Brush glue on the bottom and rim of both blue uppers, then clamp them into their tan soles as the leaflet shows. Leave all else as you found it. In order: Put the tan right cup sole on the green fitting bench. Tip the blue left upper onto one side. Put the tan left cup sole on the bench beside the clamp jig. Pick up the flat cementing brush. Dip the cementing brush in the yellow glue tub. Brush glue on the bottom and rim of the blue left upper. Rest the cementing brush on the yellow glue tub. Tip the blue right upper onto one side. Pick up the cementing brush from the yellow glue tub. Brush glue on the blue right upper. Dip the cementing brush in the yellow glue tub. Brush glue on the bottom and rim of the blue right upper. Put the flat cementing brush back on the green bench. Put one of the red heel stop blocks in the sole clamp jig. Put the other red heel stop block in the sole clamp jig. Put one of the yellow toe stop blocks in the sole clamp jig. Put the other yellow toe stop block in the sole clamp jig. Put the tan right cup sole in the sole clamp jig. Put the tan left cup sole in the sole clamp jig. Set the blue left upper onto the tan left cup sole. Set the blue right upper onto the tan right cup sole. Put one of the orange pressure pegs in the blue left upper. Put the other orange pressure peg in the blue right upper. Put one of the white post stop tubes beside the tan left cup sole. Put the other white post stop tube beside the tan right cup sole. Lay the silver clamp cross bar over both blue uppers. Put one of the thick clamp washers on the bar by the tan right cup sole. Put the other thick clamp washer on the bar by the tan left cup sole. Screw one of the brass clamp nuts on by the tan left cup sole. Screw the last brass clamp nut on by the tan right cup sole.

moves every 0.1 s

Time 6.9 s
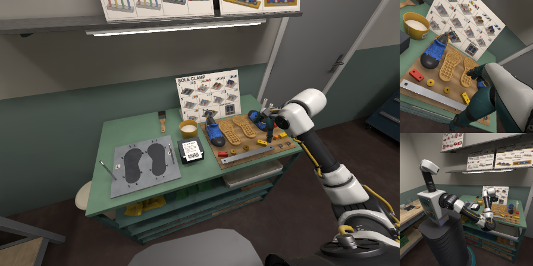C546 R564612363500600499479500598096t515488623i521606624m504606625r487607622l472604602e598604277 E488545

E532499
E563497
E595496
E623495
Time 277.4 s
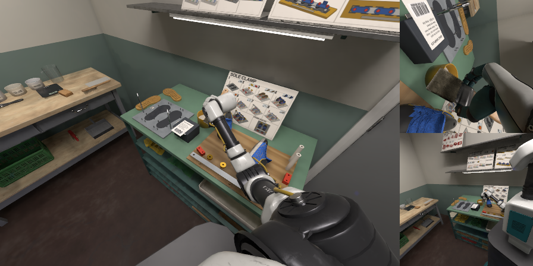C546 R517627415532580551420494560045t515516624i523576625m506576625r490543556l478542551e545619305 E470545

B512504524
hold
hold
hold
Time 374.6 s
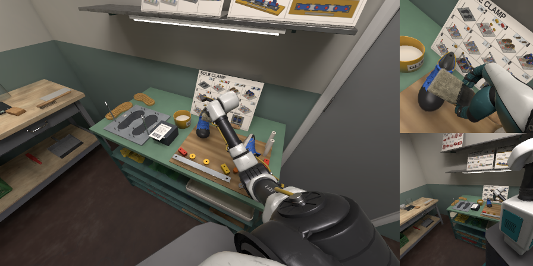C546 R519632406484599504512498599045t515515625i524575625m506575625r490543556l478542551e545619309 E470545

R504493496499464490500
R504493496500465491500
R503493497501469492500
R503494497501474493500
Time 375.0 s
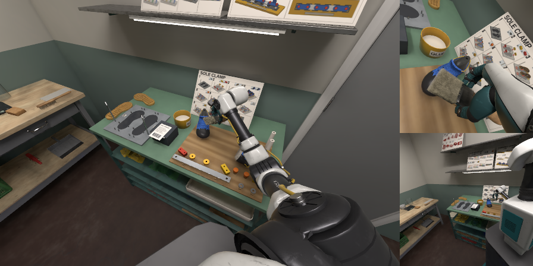C546 R521630405496600499465499594045t515515625i524575625m506575625r490543556l478542551e553614312 E470545

R502495497501481495500
R502496498501487497500
R500497498
R500497499500498500500
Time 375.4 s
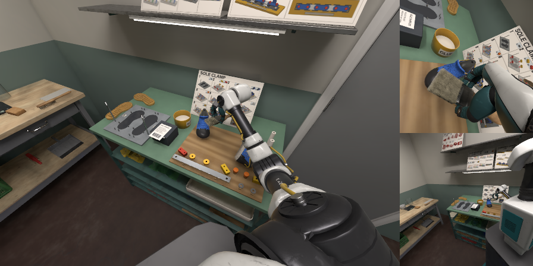C546 R522629404500600500450500587045t515515625i524575625m506575625r490543556l478542551e556611313 E470545

hold
hold
hold
B503501504
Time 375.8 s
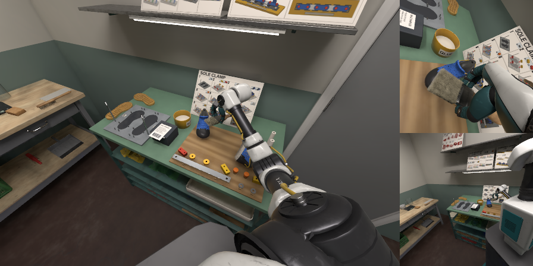C546 R522629405500600500450500587045t515515625i524575625m506575625r490543556l478542551e556611313 E470545

B510503516
B521507532
R496500502500500499500 B530511546
B536513555
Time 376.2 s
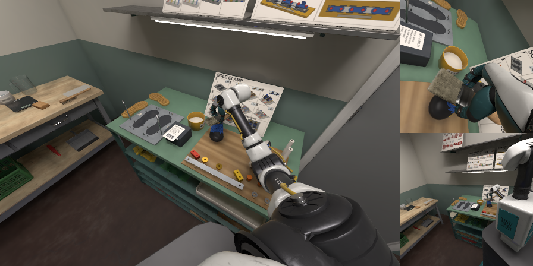C546 R521629405500600500450500587045t515515625i524575625m506575625r490543556l478542551e557611312 E470545

B538514559
B537513557
B531511548
R503496495 B523508536
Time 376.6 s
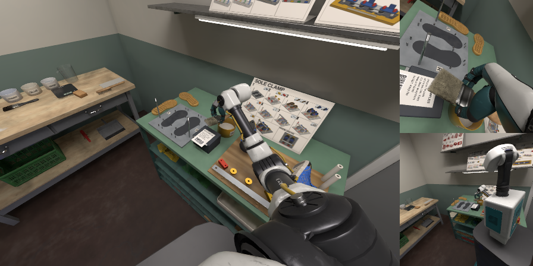C546 R523630403501600499450501587045t515515625i524575625m506575625r490543556l478542551e559611310 E470545

R503496495 B511504519
hold
hold
hold
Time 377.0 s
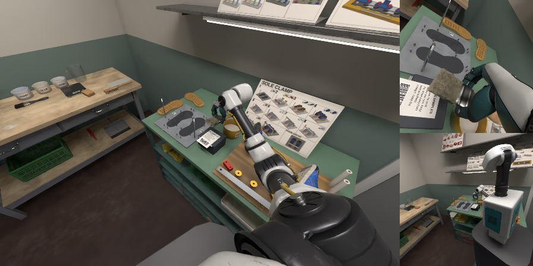C546 R523629404500600500450500587045t515515625i524575625m506575625r490543556l478542551e557611313 E470545

hold
hold
hold
hold
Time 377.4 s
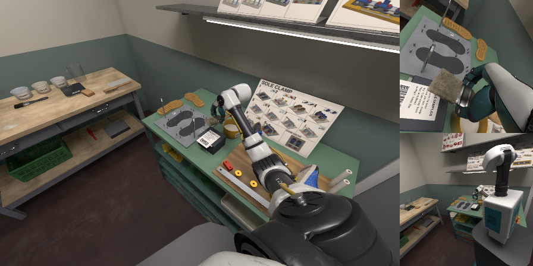C546 R522630404500600500450500587045t515515625i524575625m506575625r490543556l478542551e556611313 E470545

hold
R502498498500499500500
R507499502500495499500
R514502506500489499500
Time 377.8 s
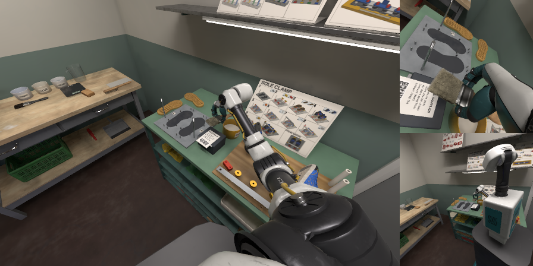C546 R524630405501600500446501584045t515515625i524575625m506575625r490543556l478542551e556611314 E470545

R524504510501482499500
R533506512501477498500t503531492i498484496m500485495
R538506512502476498500
R537506511503476499500
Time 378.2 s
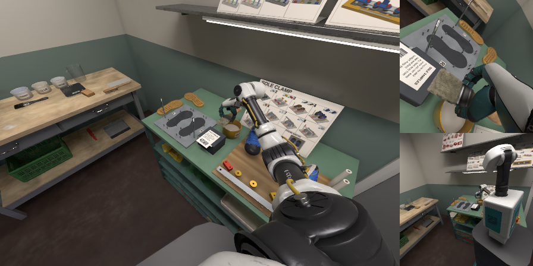C546 R538633411503600501422501563045t515515625i524574625m506575625r490543556l478542551e562602318 E470545

R529504508503481500500
R520502505503486500500
R510500501
hold
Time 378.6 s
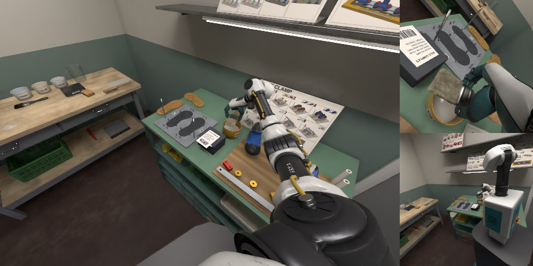C546 R545635413502600505413499549045t515515624i524574625m506575625r490543556l478542551e563596322 E470545

hold
hold
R500508498501500499500
R500517497
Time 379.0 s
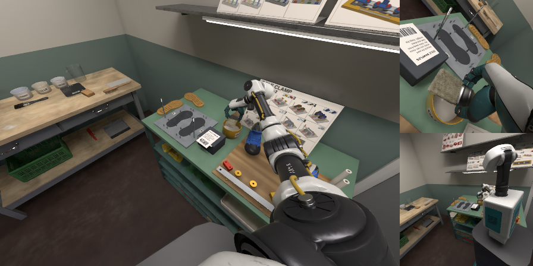C546 R545638413503600505413500549045t515515624i524574625m506575625r490543556l478542551e563596322 E470545

R499521496
R499518497501500500500
R500511497
hold
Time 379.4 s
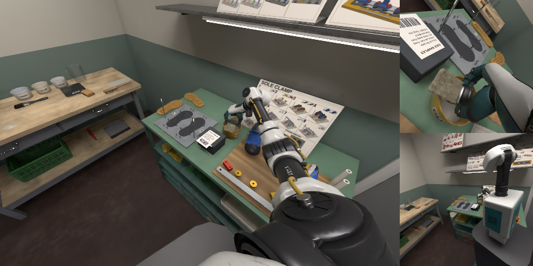C546 R545645413503600506413500549045t515515624i524574625m506575625r490543556l478542551e562599321 E470545

hold
hold
hold
R499499498
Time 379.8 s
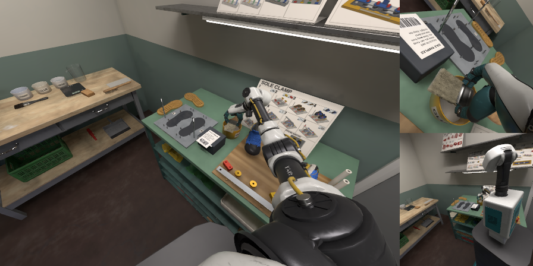C546 R545645413503600506413500549045t515515624i524574625m506575625r490543556l478542551e562599321 E470545

R499501498
R499502498
R500502498
R499502499
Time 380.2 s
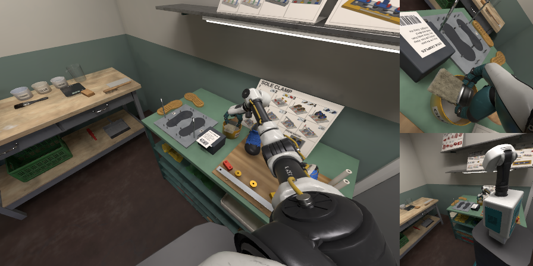C546 R545646413503600506413500549045t515515624i524574625m506575625r490543556l478542551e562599320 E470545

R499503498
R499501498
hold
hold
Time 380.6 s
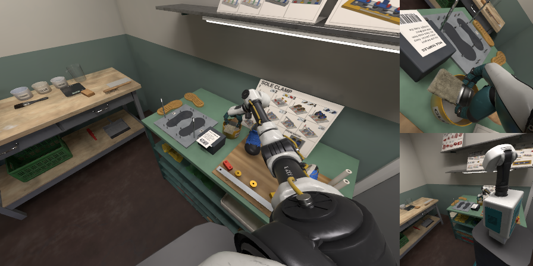C546 R545647413503600506413500549045t515515624i524574625m506575625r490543556l478542551e561600321 E470545

hold
hold
hold
hold
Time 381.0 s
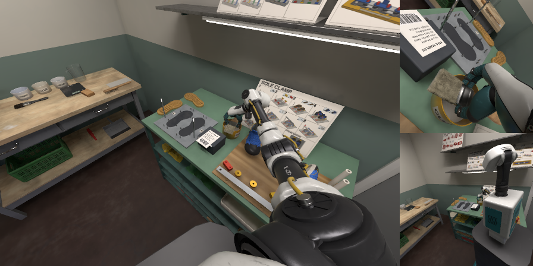C546 R545647413503600506413500549045t515515624i524574625m506575625r490543556l478542551e561600321 E470545

hold
Rt502521496i499490498m499490497
Rt500505500i500498500m500497500
R499497498t500499500i500502500m500501500
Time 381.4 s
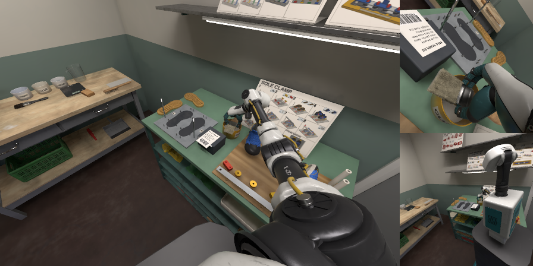C546 R545647413503600506413500549047t515513625i524575625m506575626r490543556l478542551e561600321 E470545

Rt500497500i500504500m500504500
Rt500495500i500507500m500507500r500500501l500500501
Ri500507500m500508500r500498503l501498503
Rt500498500i500504500m500504500r500499503l501497504
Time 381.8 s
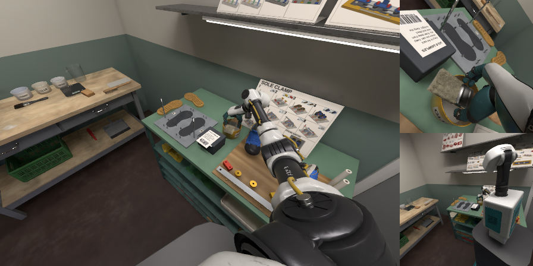C546 R545647413503600506413500549059t515509625i524582625m506583626r490542558l478541553e561600321 E470545

Rt500501500r500498506l500499503
Rr500500504l500499502
Rr500500504l500500502
Rr500500502
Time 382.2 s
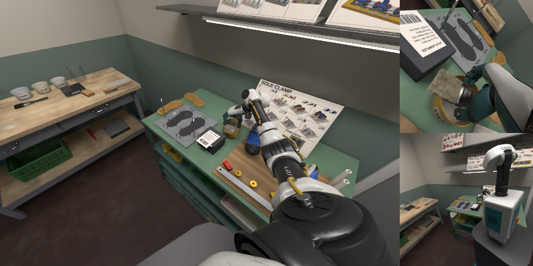C546 R545647413503600506413500549058t515510625i524583625m506583626r490541563l478540556e561600321 E470545

R500497498r500500502l500500502
R500493498
R500483498r500500502l500500502
R499473498r500499501
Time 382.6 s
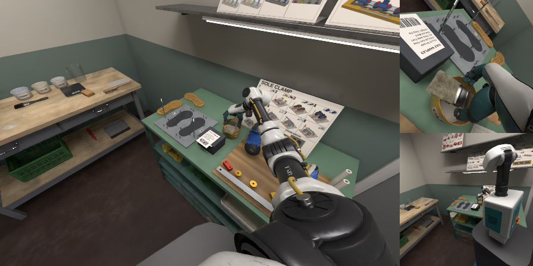C546 R545643413503600506413500549058t515510625i524583625m506583626r490541565l478539558e562599320 E470545

R499469498r500499501
R500473498l501500501
R500484498
hold
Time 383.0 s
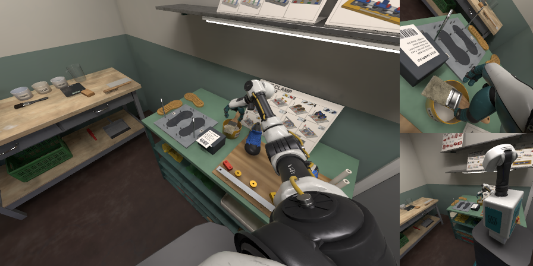C546 R545635413503600506413500549058t515510625i524583625m506583626r490540566l479539559e564597321 E470545

R499497499
hold
hold
Rt500499500i500502501
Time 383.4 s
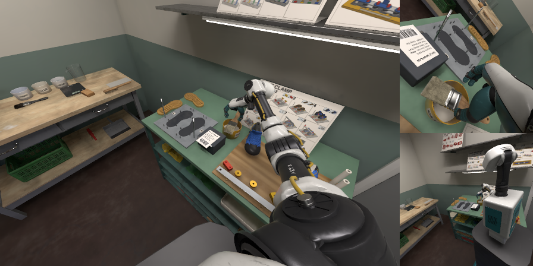C546 R545635413503600506413500549058t515510625i524583625m506583626r490540566l479539559e564597321 E470545

Rt500494500i499508501m500505500r500498507l500499503
Rt500486501i498515501m499513501r499505532l501498519
Rt501482499i497515499m498519500r495534553l498514542
Rt501484498i498513498m498518500r498559546l493549544
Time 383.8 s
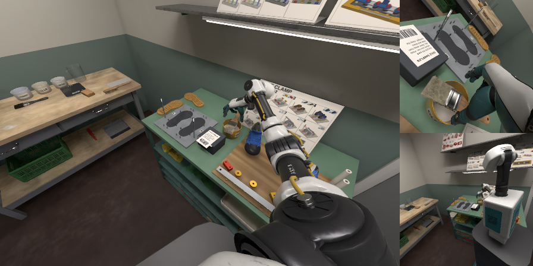C546 R545635413503600506413500549090t515494625i522599626m505599626r489556612l479543592e564597321 E470545

Rt500491498i499508498m499511499r499556523l492562524
Rr500536503l494546502
Rr500516498l500520494
R500498498t500502501i500498501m500498500r500502499l501504498
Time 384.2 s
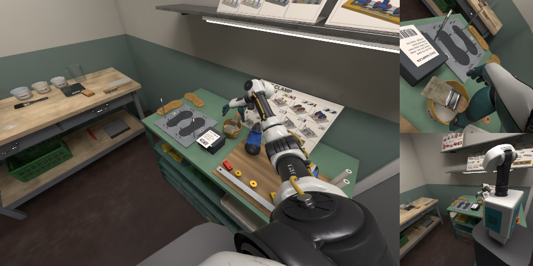C546 R545635413503600506413500549096t515488623i521605625m504606625r488605622l472599605e564597321 E470545

R509499495500499500500t500509501i500495501m500489500r500497499l501498501
R521501490500497499500
R536501484500495498500t500506501i500495500m500496500r500496500l500501500
R546501479499494498500i500496500m500498500r500495500l500499500
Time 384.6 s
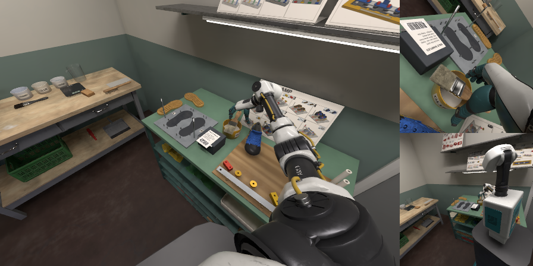C546 R556636408505600506410501544086t515496624i521598626m504597626r488599622l472599605e571595319 E470545

R552499475499493500500l500499500
R552497472499492503500i500498500l500499501
R541494473498494504500t500500499
R527494475495497503500t500501500i500498500m500499500
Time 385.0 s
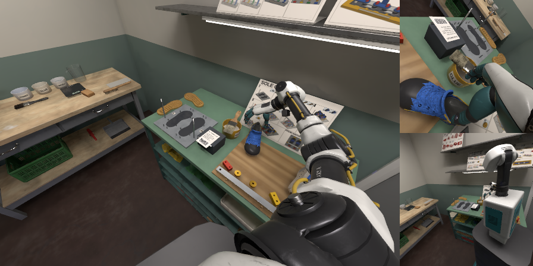C546 R574635398501600504407499536083t515497625i521595626m504596626r488596622l472597606e586587312 E470545

R513496482495499501500t500499500i500500499l500502499
R503497491497500500500t500503500i500498500m500499500l500499500
R499498497t500499500i500501500m500501500l500502499
Rt500501500m500501500l500498501
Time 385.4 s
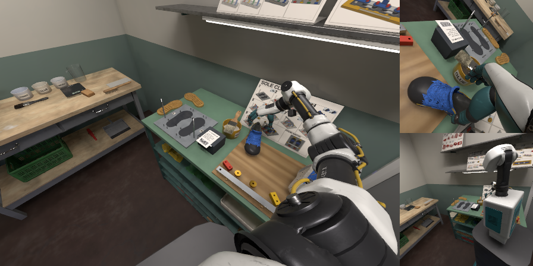C546 R577635395500600500407500536082t515498625i521595625m504595626r488596622l472598605e589584310 E470545

Rl500499501
hold
hold
hold
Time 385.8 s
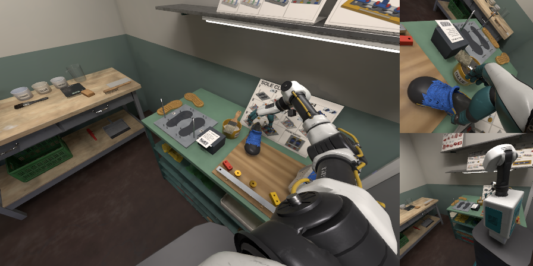C546 R577635395500600500407500536083t515498625i521595625m504596626r488596622l472596606e589584311 E470545

hold
R499512499500501500500
R500525500500502500500
R500532500500502500500
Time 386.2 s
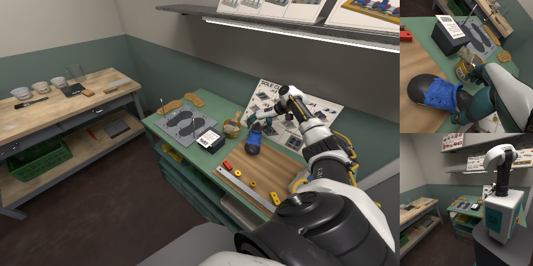C546 R577642396500600500407500537083t515498625i521595625m504596625r488596622l472596606e587587311 E470545

R500531500
R499528499
R499522499
R499512498
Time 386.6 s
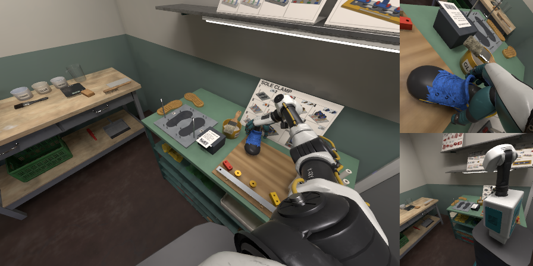C546 R577654396500600500407500538083t515498625i521595625m504596626r488596622l472596606e580592314 E470545

R499503498
hold
hold
hold
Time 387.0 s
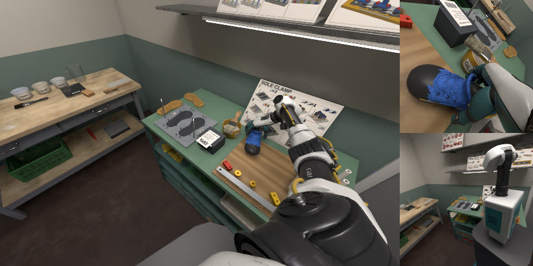C546 R577654396500600500407500538083t515498625i521595625m504596626r488596622l472596606e579592314 E470545

hold
hold
hold
R499497497
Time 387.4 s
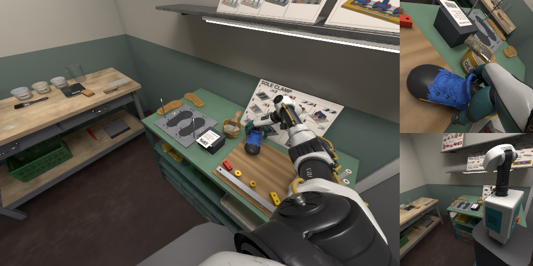C546 R577654396500600500407500538083t515498625i521595625m504596626r488596622l472596606e580592314 E470545

hold
hold
hold
Rt500503500i500495500m500495500r500495500l500496502
